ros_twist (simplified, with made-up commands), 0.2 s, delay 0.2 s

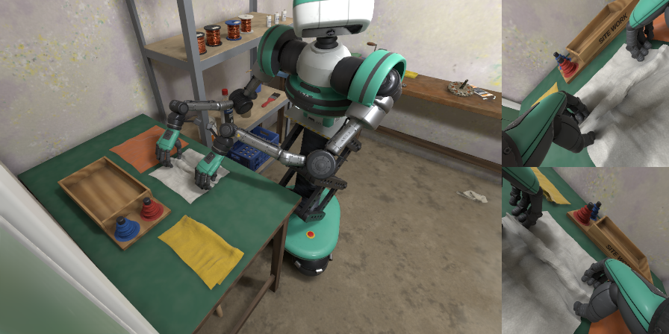R 542 -311 795, 1 -1 -100, 94 35 0, 41, tips 15 19 124, 21 75 126, 4 75 125, -13 76 122, -28 77 109. L 507 -117 795, 1 0 -100, -100 1 -1, 29, tips 14 -25 124, 21 -69 125, 4 -70 125, -12 -65 122, -27 -67 110. Base. Camera 824 493 1488, -48 -55 -68, -74 67 -1

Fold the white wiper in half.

right_twist: {linear: {x: 0.000, y: 0.000, z: 0.000}, angular: {x: 0.00, y: 0.00, z: 0.00}}
right_gripper: {position: 0.038}
right_thumb: {thumb_x: 0.000, thumb_y: 0.000, thumb_z: 0.000}
right_index: {index_x: 0.000, index_y: 0.000, index_z: 0.000}
right_middle: {middle_x: 0.000, middle_y: 0.000, middle_z: 0.000}
right_ring: {ring_x: 0.000, ring_y: 0.000, ring_z: 0.000}
right_little: {little_x: 0.000, little_y: 0.000, little_z: 0.000}
left_twist: {linear: {x: 0.000, y: 0.000, z: 0.000}, angular: {x: 0.00, y: 0.00, z: 0.00}}
left_gripper: {position: 0.009}
left_thumb: {thumb_x: -0.001, thumb_y: 0.023, thumb_z: 0.012}
left_index: {index_x: 0.000, index_y: -0.007, index_z: 0.006}
left_middle: {middle_x: 0.000, middle_y: 0.000, middle_z: 0.000}
left_ring: {ring_x: 0.000, ring_y: 0.007, ring_z: 0.000}
left_little: {little_x: 0.000, little_y: 0.007, little_z: 0.000}
cmd_vel: {linear: {x: 0.000, y: 0.000}, angular: {z: 0.00}}
